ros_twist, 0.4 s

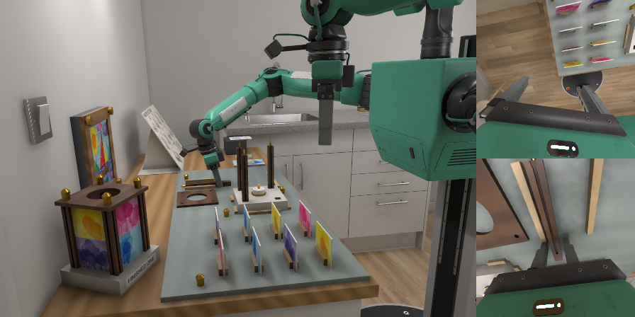R 621 -332 826, -25 0 -97, 0 -100 0, 31. L 464 294 1114, 0 0 -100, -34 -94 0, 110. Base. Camera 688 881 1225, -11 -96 -25, -99 12 -3

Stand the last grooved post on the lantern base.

right_twist: {linear: {x: -0.001, y: 0.001, z: 0.000}, angular: {x: 0.00, y: 0.00, z: 0.00}}
right_gripper: {position: 0.000}
left_twist: {linear: {x: 0.000, y: 0.000, z: 0.000}, angular: {x: 0.00, y: 0.00, z: 0.00}}
left_gripper: {position: 0.110}
cmd_vel: {linear: {x: 0.000, y: 0.000}, angular: {z: 0.000}}
